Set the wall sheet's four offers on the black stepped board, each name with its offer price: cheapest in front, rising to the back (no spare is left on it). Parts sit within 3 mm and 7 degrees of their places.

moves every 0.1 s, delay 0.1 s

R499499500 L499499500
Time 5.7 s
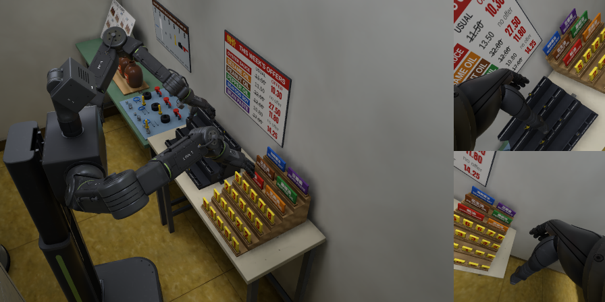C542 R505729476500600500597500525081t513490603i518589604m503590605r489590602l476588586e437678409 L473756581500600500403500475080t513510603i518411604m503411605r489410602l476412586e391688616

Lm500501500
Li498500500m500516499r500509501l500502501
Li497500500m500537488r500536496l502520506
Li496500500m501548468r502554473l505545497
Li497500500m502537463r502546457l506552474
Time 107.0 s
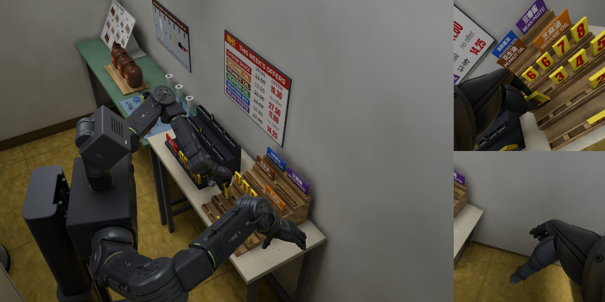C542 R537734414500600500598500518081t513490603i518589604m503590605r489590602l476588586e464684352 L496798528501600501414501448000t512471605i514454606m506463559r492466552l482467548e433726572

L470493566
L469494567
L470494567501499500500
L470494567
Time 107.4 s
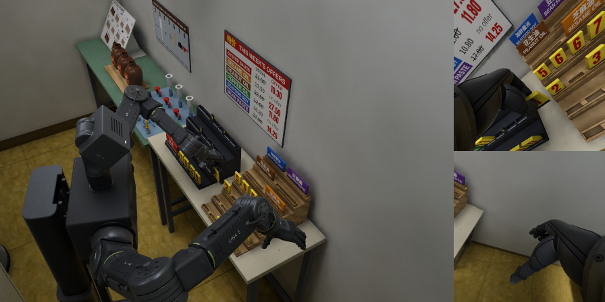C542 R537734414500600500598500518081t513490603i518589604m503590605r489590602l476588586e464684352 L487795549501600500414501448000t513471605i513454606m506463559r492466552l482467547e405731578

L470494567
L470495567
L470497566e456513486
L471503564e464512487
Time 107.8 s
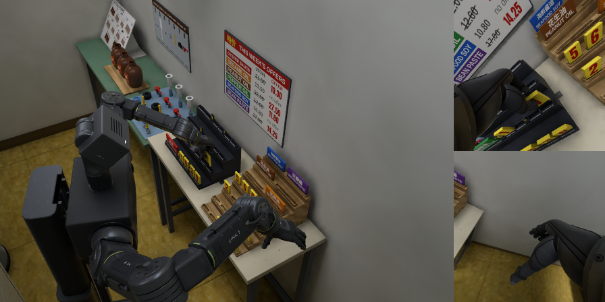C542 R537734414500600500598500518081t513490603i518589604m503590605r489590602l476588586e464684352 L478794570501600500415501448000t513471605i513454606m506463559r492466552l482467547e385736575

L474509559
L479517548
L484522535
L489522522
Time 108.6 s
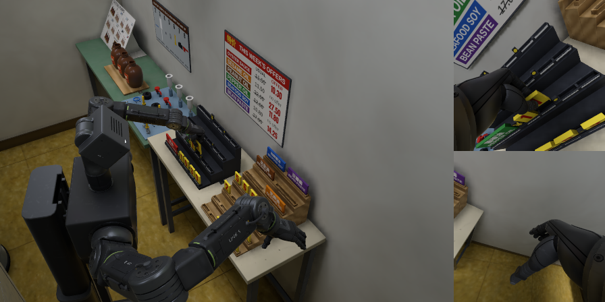C542 R537734415500600500598500518081t513490603i518589604m503590605r489590602l476588586e465683352 L468803595501600501415501447000t513471605i513454606m506463559r492466552l482467547e375738572

hold
L499500499
hold
hold
hold
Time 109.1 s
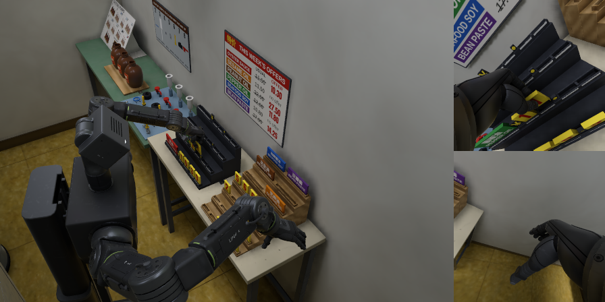C542 R537734415500600500598500518081t513490603i518589604m503590605r489590602l476588586e465683352 L467804596501600501415502447000t513471605i513454606m506463559r492466552l482467547e375738572

hold
L500499498
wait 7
L499499500499500501500
L499500500497499503500
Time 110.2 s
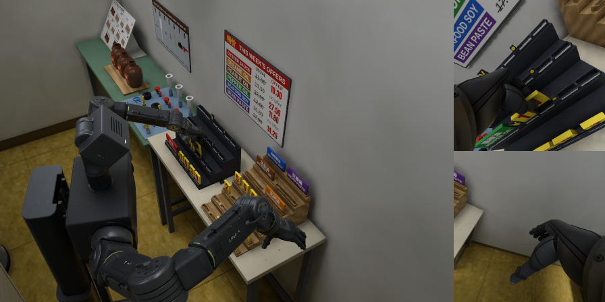C542 R537734415500600500598500518081t513490603i518589604m503590605r489590602l476588586e465683352 L468804595501600501415502447000t513471605i513454606m506463559r492466552l482467547e376738572

L499502501496499504500
L500503500
L500505500
L499505499500500501500
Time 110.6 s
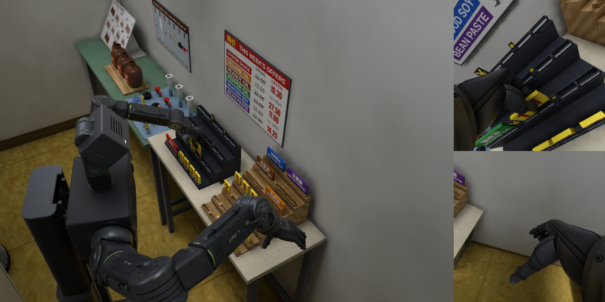C542 R537734415500600500598500518081t513490603i518589604m503590605r489590602l476588586e465683352 L468805596498600497415497447000t513471605i513454606m506463559r492466552l482467547e377738573

L499506499
L499506499
L499506499
L499506499
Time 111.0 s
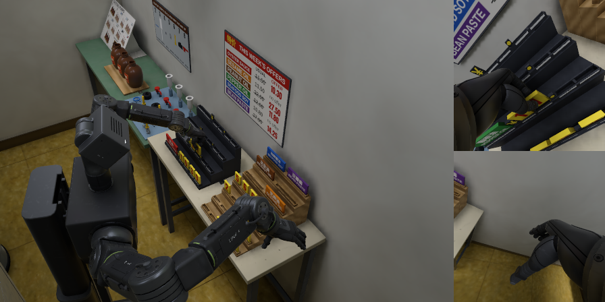C542 R537734415500600500598500518081t513490603i518589604m503590605r489590602l476588586e465683352 L467807596497600497415496447000t513471605i513454606m506463559r492466552l482467547e378737573

L499504499
hold
L499501499
hold
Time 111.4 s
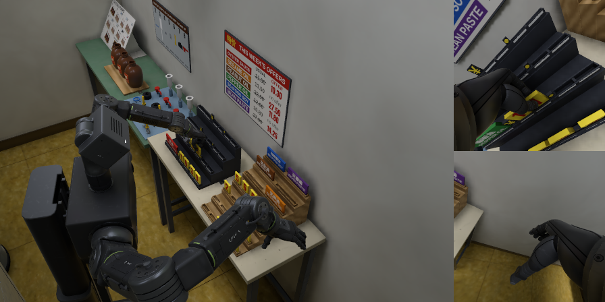C542 R537734415500600500598500518081t513490603i518589604m503590605r489590602l476588586e465683352 L467809596497600498415496447000t513471605i513454606m506463559r492466552l482467547e379737573

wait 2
L500498499t501497499i501503499
Lt500499500i500501500
Lt500501500i500499500
Lt500502500i500499500
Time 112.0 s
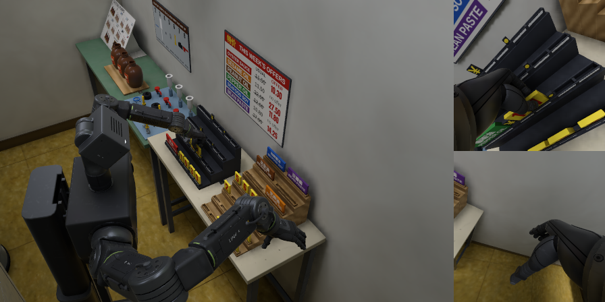C542 R537734415500600500598500518081t513490603i518589604m503590605r489590602l476588586e465683352 L467809596497600498415496447000t513471605i514453606m506463559r492466552l482467547e379737573

Lt500502500i500498500
Lt500503500i500497500
Lt500505500i499493500m500500501l500500501
Li499493500m500500502r500500502
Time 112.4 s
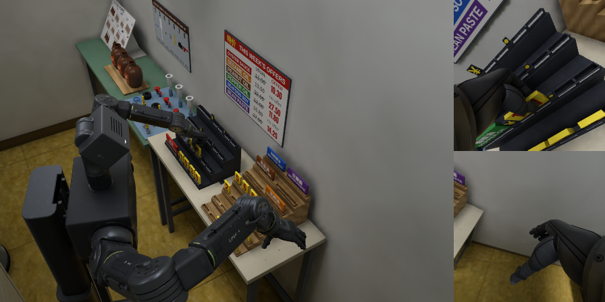C542 R537734415500600500598500518081t513490603i518589604m503590605r489590602l476588586e465683352 L468809596497600498415496447003t513473605i514451606m506463559r492466552l482467547e379737573

hold
Lt500501500m500500502l500500501
Lr500500502l500500501
L499497499m500500502l500500501
L499492499l500500501
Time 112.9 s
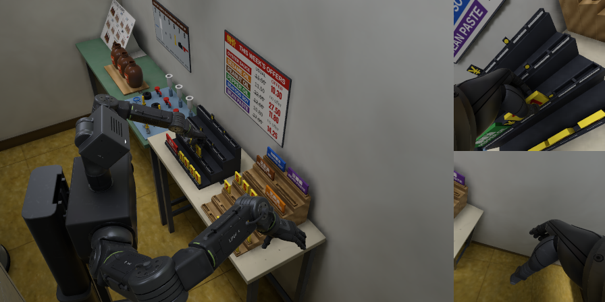C542 R537734415500600500598500518081t513490603i518589604m503590605r489590602l476588586e465683352 L468809596497600498415496447011t512478605i513445606m506463561r492466554l482467548e379737573

L500484498i500500499l500500501
L503475494
L508468487
L517468475501501499500e506500502
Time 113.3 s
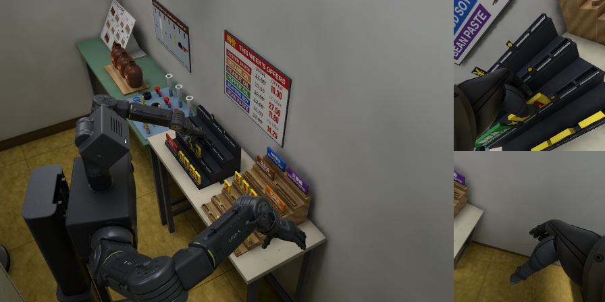C542 R537734415500600500598500518081t513490603i518589604m503590605r489590602l476588586e465683352 L468805595497600498415496447011t512478605i513445605m506463563r492466555l482467549e378737573

L526473463e517498506
L534481452e529496509
L540487446
L542492442
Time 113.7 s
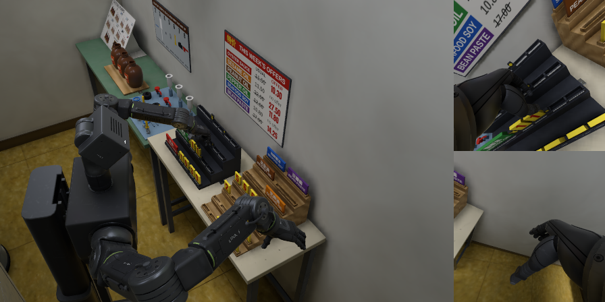C542 R537734414500600500598500518081t513490603i518589604m503590605r489590602l476588586e464684352 L475796586498600499415497447011t512478605i513445605m506463563r492466555l482467549e382737574

L543495441
L542496440500501499500
L542496440
L542496440
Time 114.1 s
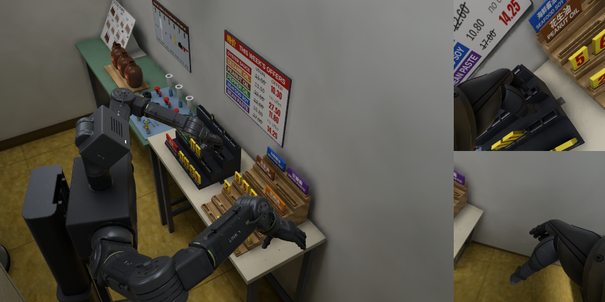C542 R537734415500600500598500518081t513490603i518589604m503590605r489590602l476588586e464683352 L489794568498600499415497447011t512478605i513445605m506463563r492466555l482467549e399732578

L543497440
L543497440500501499500e575485485
L543497440
L543496440
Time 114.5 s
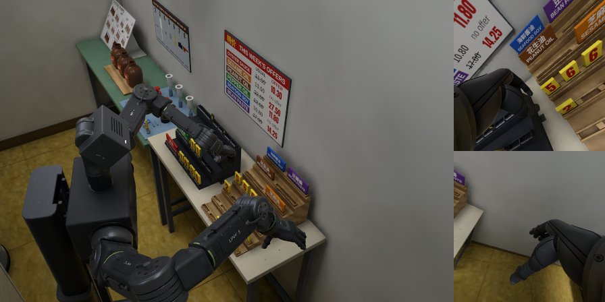C542 R537734414500600500598500518081t513490603i518589604m503590605r489590602l476588586e464684352 L502794549498600499415498448011t512478605i513445605m506463563r492466555l482467549e421728576

L542496440
L542496440500500499500e566493464
L542496440
L542497440501501498500
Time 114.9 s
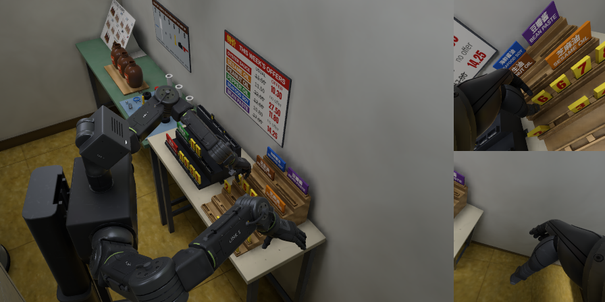C542 R537734414500600500598500518081t513490603i518589604m503590605r489590602l476588586e464684352 L516793530498600499414498448011t512478605i513445605m506463563r492466555l482467549e443724567

L542497441
L541498443e549499451
L538499446e544492448
L532502454e537494451
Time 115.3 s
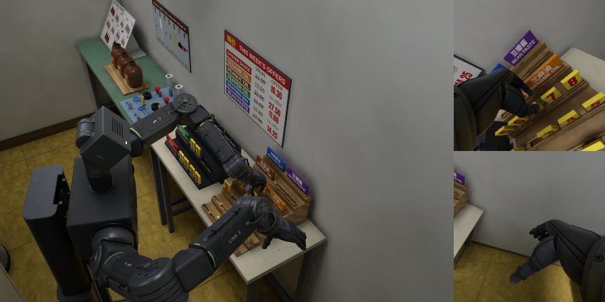C542 R537734414500600500598500518081t513490603i518589604m503590605r489590602l476588586e464684352 L530792512499600500414499449011t512478605i513445605m506463563r492466555l482467549e461724553

L526505464
L517509476
L510511485
L505509493
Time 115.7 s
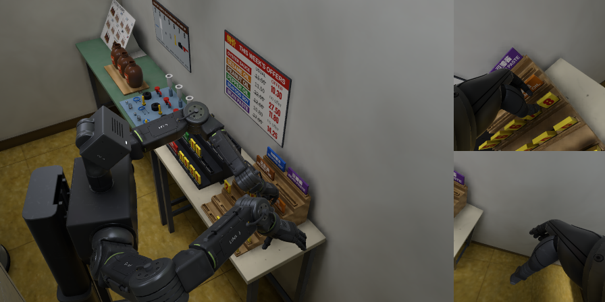C542 R537735414500600500598500518081t513490603i518589604m503590605r489590602l476588586e464684352 L539794499499600500414500449011t512478605i513445605m506463563r492466555l482467549e471723540

L502507497
hold
hold
L499500501
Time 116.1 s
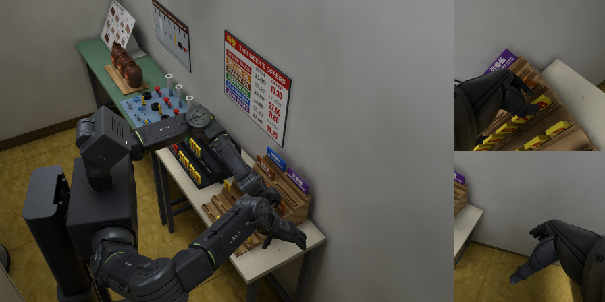C542 R537734414500600500598500518081t513490603i518589604m503590605r489590602l476588586e464684352 L541796496500600500414500449011t512478605i513445605m506463563r492466555l482467549e472725537

L499500501
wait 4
L498499501
L498499502
hold
hold
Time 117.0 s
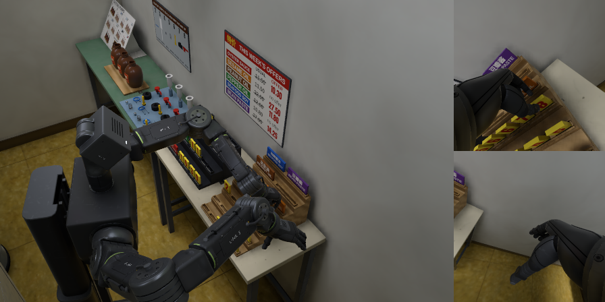C542 R537734414500600500598500518081t513490603i518589604m503590605r489590602l476588586e464684352 L541797497500600500414500449011t512478605i513445605m506463563r492466555l482467549e472725537

hold
L499500501
L499504501
L499509501
L498514501
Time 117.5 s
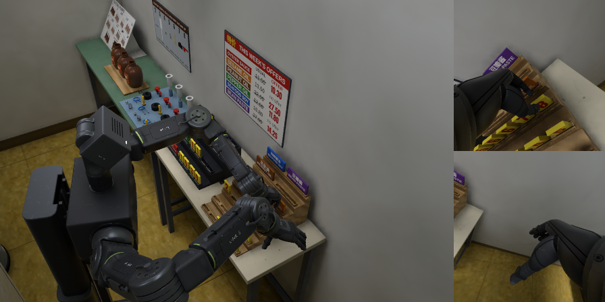C542 R537734414500600500598500518081t513490603i518589604m503590605r489590602l476588586e464684352 L541797497500600500414500449011t512478605i513445605m506463563r492466555l482467549e472725538

L498517501t500496499i500502500
L498516501t500494500i500504501
L499513500
L499509500t500496500i500505500
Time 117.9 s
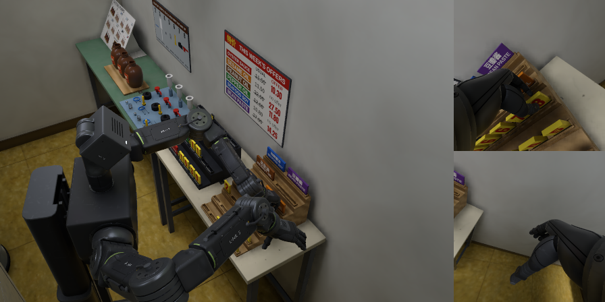C542 R537734414500600500598500518081t513490603i518589604m503590605r489590602l476588586e464684352 L541802497500600500414500449007t513475604i513446605m506463563r492466555l482467549e472728537

Lt500495500i501507500
Lt500495500i501507500
Lt500495500i501507500
Lt500498499i501505498
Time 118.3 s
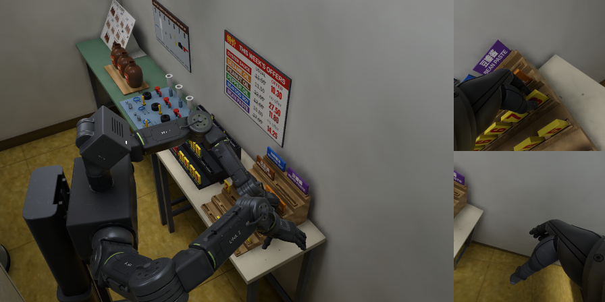C542 R537734414500600500598500518081t513490603i518589604m503590605r489590602l476588586e464684352 L541804497500600500414500449000t513470605i513452607m506463563r492466555l482467549e473730537

Lt501496498i501506497m500500498r500500498l501500499
Li501505498m500500497
Lr500500498l500500498
Lt500496499m500500498r500500498
